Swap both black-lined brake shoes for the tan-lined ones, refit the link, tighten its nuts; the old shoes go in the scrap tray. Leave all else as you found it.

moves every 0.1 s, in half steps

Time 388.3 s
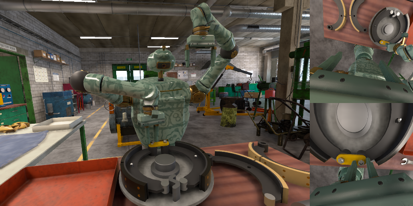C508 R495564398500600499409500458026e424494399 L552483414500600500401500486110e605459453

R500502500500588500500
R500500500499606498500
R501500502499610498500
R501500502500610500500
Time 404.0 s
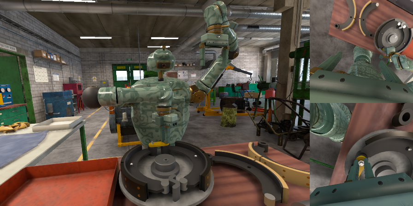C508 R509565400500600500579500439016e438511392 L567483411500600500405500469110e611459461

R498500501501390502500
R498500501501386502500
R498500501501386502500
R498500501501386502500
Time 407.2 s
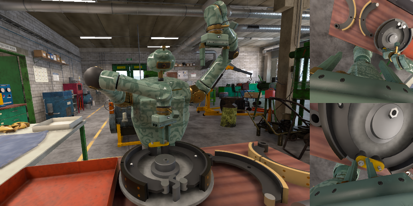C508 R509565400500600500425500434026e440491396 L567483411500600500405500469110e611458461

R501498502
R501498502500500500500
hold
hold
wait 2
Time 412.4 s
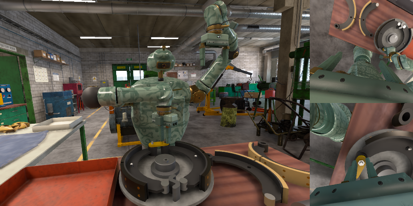C508 R509565400500600500565500424026e438512391 L567483411500600500405500469110e611458461

R501500502498590501500
R501500502500564500474
R500498500500534500500
R498498501500504500500
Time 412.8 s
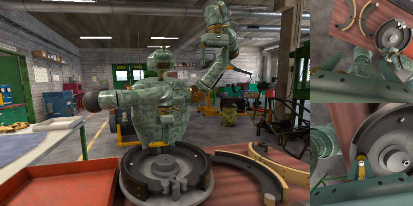C508 R509565400500600500521500402017e438515391 L567483411500600500405500469110e611458461

R498498501500456500500
R498498501500412500500
R498498501500390500500
R498498501500386500500
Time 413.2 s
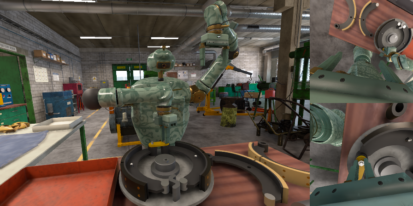C508 R509565400500600500567500426017e438511391 L567483411500600500405500469110e611458461

R498498501500384500500
R498498501501384502500
R498498501501386502500
R498498501501386502500
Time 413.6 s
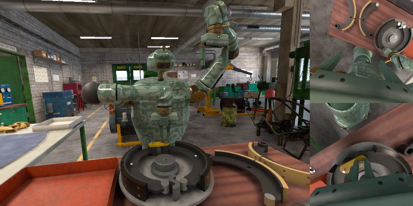C508 R509565400500600500600500501017e438506392 L567483411500600500405500469110e611458461

R498498501501386502500
R500498500500386500500
R500498500500386500500
R500498500500386500500
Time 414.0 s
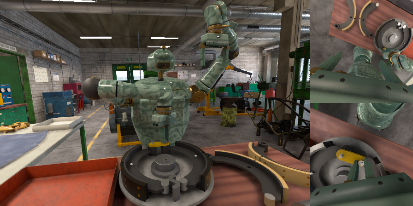C508 R509565400500600500566500575017e438501393 L567483411500600500405500469110e611458461

R500498500500388500500
R500498500501388502500
R500498500502386501500
R500498500502386501500
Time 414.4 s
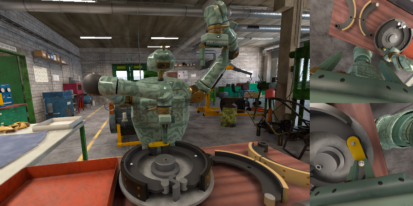C508 R509565400500600500489500599017e439497394 L567483411500600500405500469110e611458461

R498500501502386499500
R498500501500388500500
R498500501501388502500
R499500502501386502500
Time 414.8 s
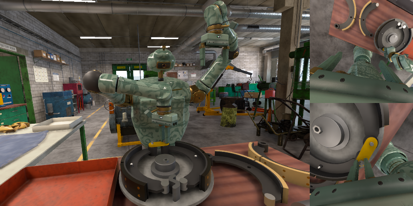C508 R509565400500600500419500558017e439495395 L567483411500600500405500469110e611458461

R499500502501386502500
R499500502501386502500
R499500502501386502500
R498500501501390502500
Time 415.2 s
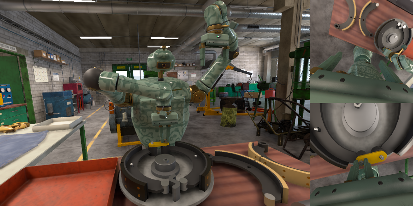C508 R509565400501600500402501478017e439492396 L567483411500600500405500469110e611458461

R498500501501412502500
R498500501501436502510
R498500501501464502500
hold
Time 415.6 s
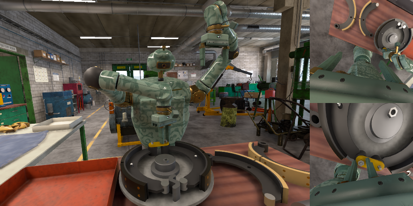C508 R509565400500600500425500434027e440491396 L567483411500600500405500469110e611458461

R501498502
hold
hold
hold
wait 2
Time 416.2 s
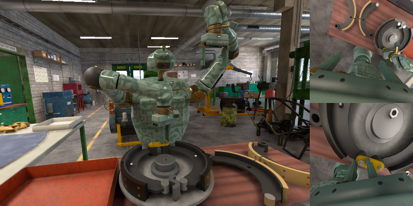C508 R509565400500600500425500434027e440491396 L567483411500600500405500469110e611458461

R500498500500546500500
R500498500498592501500
R500500500498612501500
R499500502500614500500
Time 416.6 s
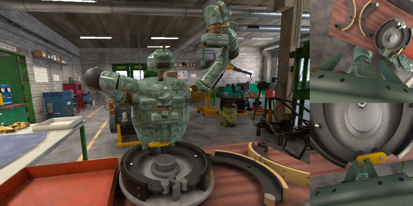C508 R509565400499600500400499492027e440492396 L567483411500600500405500469110e611458461

R499500502499614498500
R501498502498612499500
R500498500498612501500
R500500500500614500500
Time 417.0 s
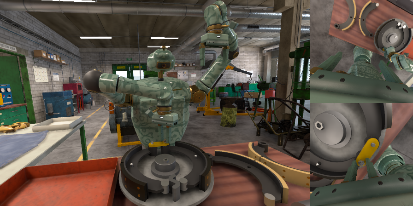C508 R509565400499600500427500568027e439495395 L567483411500600500405500469110e611458461

R500500500499614498500
R498500501498614499500
R499498502498614501500
R501498502500614500500
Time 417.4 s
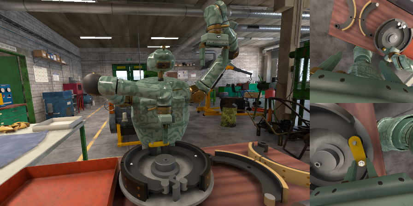C508 R509565400500600500502500600027e438498394 L567483411500600500405500469110e611458461

R501500502500612500500
R500500500498612501500
R500500500498614501500
R501498502499614498500
